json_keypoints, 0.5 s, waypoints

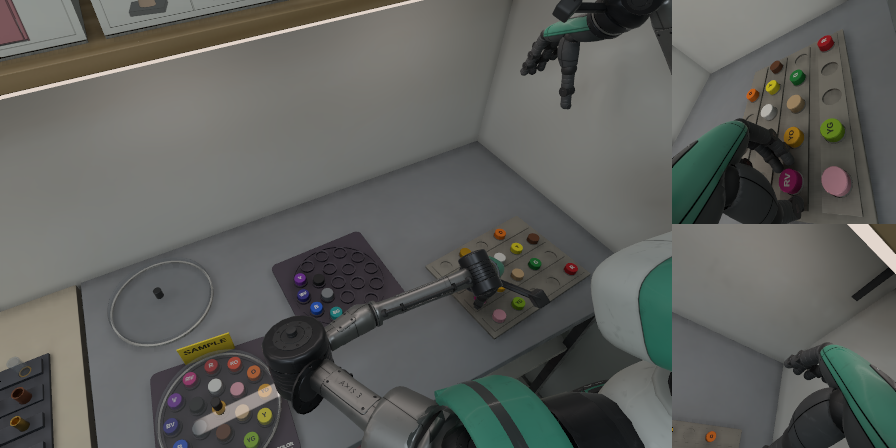R 570 -133 424, 0 0 -100, 100 0 0, 96, tips 15 -12 123, 21 106 124, 4 106 125, -13 107 122, -28 104 102. L 417 -28 30, 0 1 -100, -71 70 0, 33, tips 15 -23 124, 24 -71 125, 6 -71 125, -10 -40 66, -21 -39 59. Base. Camera -14 377 821, 66 -14 -73, -24 -97 -3
{"right": {"points": [570.2, -132.7, 543.5, 512.1, -132.6, 423.6, 628.1, -132.7, 423.5], "thumb": [14.9, -12.0, 123.1], "index": [21.1, 105.6, 124.2], "middle": [3.9, 106.3, 125.3], "ring": [-12.5, 106.7, 121.6], "little": [-28.1, 104.4, 102.2]}, "left": {"points": [416.6, -28.4, 150.4, 398.1, -8.9, 30.5, 435.8, -46.1, 30.3], "thumb": [15.1, -22.8, 124.5], "index": [24.1, -70.8, 125.0], "middle": [6.3, -70.5, 125.3], "ring": [-9.9, -40.0, 66.0], "little": [-21.3, -39.3, 59.1]}, "base": [0.0, 0.0, 0.000]}

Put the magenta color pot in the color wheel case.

{"right": {"points": [570.0, -132.6, 543.7, 511.9, -132.6, 423.7, 627.9, -132.7, 423.7]}, "left": {"points": [416.4, -28.3, 147.5, 407.7, -18.5, 27.6, 426.0, -36.5, 27.5], "thumb": [15.2, -30.9, 123.5], "index": [23.3, -63.1, 125.3], "middle": [6.3, -64.8, 124.4], "ring": [-9.9, -40.0, 66.1], "little": [-21.0, -39.3, 58.4]}}
